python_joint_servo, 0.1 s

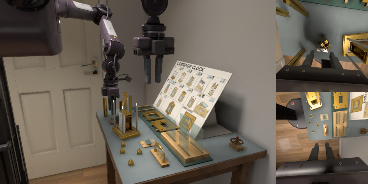R joints 120 52 -117 125 -77 13 70, 393 -206 283, 0 1 -100, 100 0 0, 20. L joints 88 32 -128 116 -55 -17 -9, 327 132 65, -1 0 -100, 4 -100 0, 48. Torso joints 881. Base. Camera 168 -739 411, 30 91 -28, 95 -32 0
right.servo_j([2.086, 0.914, -2.039, 2.184, -1.348, 0.220, 1.224])
right.gripper.move(0.020)
left.servo_j([1.534, 0.558, -2.230, 2.023, -0.955, -0.303, -0.152])
left.gripper.move(0.048)
torso.move(0.881)
base.move(0.000, 0.000, 0.000)

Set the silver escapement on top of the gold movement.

right.servo_j([2.093, 0.914, -2.035, 2.185, -1.353, 0.229, 1.224])
left.servo_j([1.480, 0.570, -2.198, 1.993, -0.968, -0.325, -0.205])
torso.move(0.878)
